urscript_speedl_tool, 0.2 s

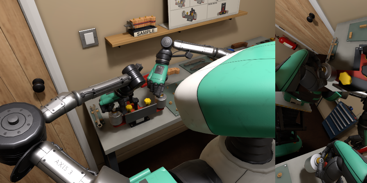R 77 494 601, -1 100 0, -42 0 -91, 4, tips 17 33 106, 18 61 108, 6 43 74, -9 40 66, -22 39 60. L -120 494 506, 1 100 1, 95 0 -32, 4, tips 18 -33 107, 18 -61 108, 6 -43 74, -10 -40 66, -21 -39 60. Base. Camera 627, -3 62 79, 100 5 0

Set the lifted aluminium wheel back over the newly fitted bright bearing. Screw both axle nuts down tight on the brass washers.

speedl(in_tool([0.000, 0.000, 0.000, 0.02, 0.01, -0.11]), a=5) # right
rq_move(253) # right
set_thumb([0.000, 0.000, 0.000]) # right
set_index([0.001, -0.009, 0.001]) # right
set_middle([0.000, 0.000, 0.000]) # right
set_ring([0.000, 0.000, 0.000]) # right
set_little([0.000, 0.000, 0.000]) # right
speedl(in_tool([0.000, 0.000, 0.000, 0.00, 0.00, -0.09]), a=5) # left
rq_move(251) # left
set_thumb([0.000, 0.007, 0.001]) # left
set_index([0.000, 0.021, 0.001]) # left
set_middle([0.000, 0.000, 0.000]) # left
set_ring([0.000, 0.000, 0.000]) # left
set_little([0.000, 0.000, 0.000]) # left
set_base([0.000, 0.000, 0.00])
